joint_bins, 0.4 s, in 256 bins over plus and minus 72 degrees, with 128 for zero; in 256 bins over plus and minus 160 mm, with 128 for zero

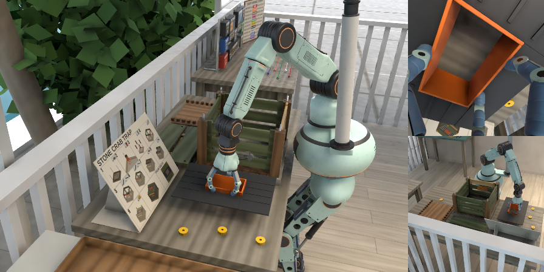R joints -50 44 101 -11 31 -31, 306 397 101, 0 0 -100, 1 100 0, 94, tips 0 -71 146, 37 29 147, -36 29 146. Torso joints 287. Base. Camera 80 1581 951, 23 -85 -47, -96 -27 3

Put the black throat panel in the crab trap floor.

128 127 128 128 129 128 141 128 128 128 123 131 127 134 132 127 128 128 128 128
